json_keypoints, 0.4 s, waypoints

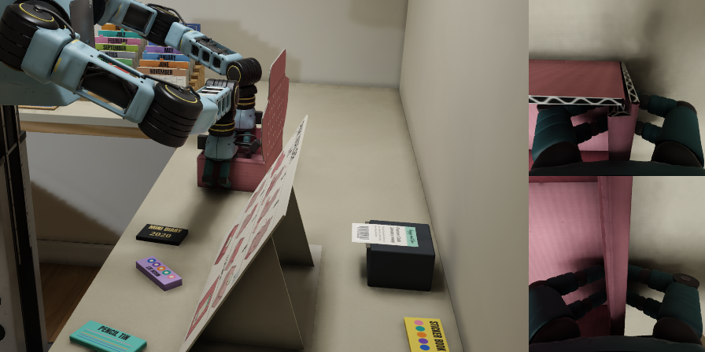R 395 38 2, 0 0 -100, -21 -98 0, 16, tips 19 -20 109, 19 12 110, -19 12 109, -19 -20 109. L 442 262 -6, 0 -1 -100, 19 98 0, 3, tips 19 11 108, 19 -9 107, -19 -9 106, -19 10 108. Base. Camera 451 -1452 655, 3 92 -39, 100 -2 3
{"right": {"points": [395.4, 37.7, 121.6, 398.6, 55.4, 1.6, 391.1, 20.1, 1.6], "thumb": [18.6, -20.3, 108.9], "index": [18.6, 12.0, 109.5], "middle": [-18.6, 12.3, 109.3], "ring": [-18.6, -19.9, 108.8]}, "left": {"points": [442.2, 262.4, 114.0, 444.5, 273.1, -6.0, 440.1, 250.5, -5.9], "thumb": [18.6, 10.6, 107.7], "index": [18.6, -8.6, 106.7], "middle": [-18.6, -9.3, 106.3], "ring": [-18.6, 10.0, 107.7]}, "base": [0.0, 0.0, 0.000]}

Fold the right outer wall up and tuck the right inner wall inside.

{"right": {"points": [394.8, 37.5, 122.1, 396.7, 47.7, 2.1, 392.4, 28.1, 2.1], "thumb": [18.6, -9.9, 101.9], "index": [18.6, -2.2, 98.2], "middle": [-18.6, -1.9, 98.1], "ring": [-18.6, -4.1, 98.4]}, "left": {"points": [442.8, 263.1, 113.0, 444.4, 271.5, -7.2, 440.5, 251.9, -6.9], "thumb": [18.6, 2.5, 102.4], "index": [18.6, 4.4, 94.2], "middle": [-18.6, 2.2, 95.8], "ring": [-18.6, -3.0, 98.2]}, "base": [0.0, -0.1, -0.001]}
